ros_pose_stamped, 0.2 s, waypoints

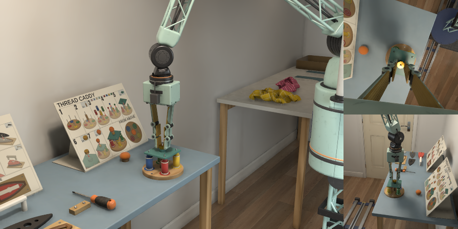R 551 530 124, 0 0 -100, -99 -16 0, 26. Base. Camera -423 1753 713, 58 -76 -29, -80 -60 -1
pose: {position: {x: 0.5509, y: 0.5298, z: 0.1245}, orientation: {x: 0.762, y: -0.647, z: 0.000, w: 0.001}}
gripper: {position: 0.0256}
base: {forward: 0.0000, left: 0.0000, turn_left: 0.000}

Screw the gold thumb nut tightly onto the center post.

pose: {position: {x: 0.5511, y: 0.5298, z: 0.1246}, orientation: {x: 0.638, y: -0.770, z: 0.000, w: 0.001}}
gripper: {position: 0.0159}
base: {forward: 0.0000, left: 0.0001, turn_left: 0.000}
